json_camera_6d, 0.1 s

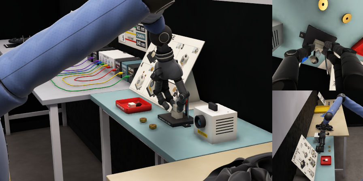R 140 48 1622, 22 89 40, -69 -15 71, 25, tips 0 -20 179, 15 31 178, -15 24 182. Base. Camera 525, -3 -97 -25
{"arm": {"position": [0.140, 0.048, 1.622], "rotation": [-0.691, 0.436, -0.577, -0.688, -0.151, 0.709], "gripper": 0.025, "thumb": [0.000, -0.020, 0.179], "index": [0.015, 0.031, 0.178], "middle": [-0.015, 0.024, 0.182]}, "base": [0.000, 0.000, 0.000]}

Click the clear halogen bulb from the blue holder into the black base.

{"arm": {"position": [0.139, 0.054, 1.625], "rotation": [-0.689, 0.438, -0.577, -0.691, -0.157, 0.705], "gripper": 0.010, "thumb": [0.000, -0.007, 0.175], "index": [0.015, 0.031, 0.178], "middle": [-0.015, 0.004, 0.175]}, "base": [0.000, 0.000, 0.000]}
